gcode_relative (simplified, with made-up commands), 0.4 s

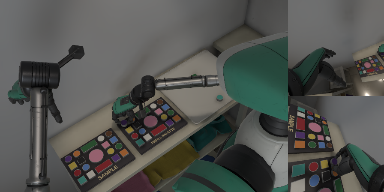R 564 -22 34, 1 0 -100, 77 63 1, 11, tips 15 30 124, 15 67 125, 6 45 63, -10 43 56, -22 41 51. L 499 262 469, 0 0 -100, -100 0 0, 96, tips 15 12 123, 21 -106 124, 4 -106 125, -13 -107 122, -28 -104 102. Base. Camera -58 442 1096, 47 -44 -77, -74 -67 -7

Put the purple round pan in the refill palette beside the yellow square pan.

T1 G91 G1 X-1.2 Y-0.4 Z-5.8 A0.0 B0.0 C0.3 S0.0
T1 M100 (thumb) 0.0 -2.1 0.8
T1 M100 (index) 0.1 1.9 1.0
